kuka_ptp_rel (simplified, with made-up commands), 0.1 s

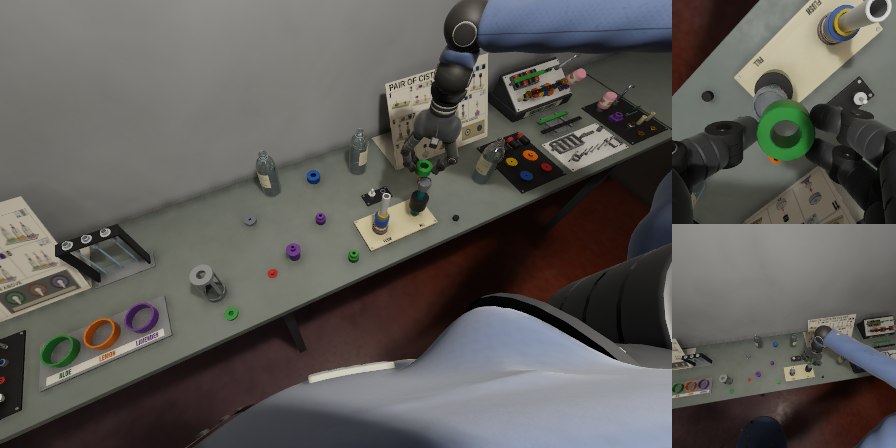R joints 97 69 -112 114 -75 -3 86, 616 -484 233, -2 1 -100, 67 74 -1, 37, tips 0 -31 177, 15 29 178, -15 28 178. Torso joints 909. Base. Head -21 57. Camera 121 -35 891, 51 -19 -84, -36 -93 0

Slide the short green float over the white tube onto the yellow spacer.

PTP_REL {A1 -0.15, A2 -1.17, A3 0.29, A4 0.73, A5 -0.29, A6 0.02, A7 -2.26}
GRIP(21.7)
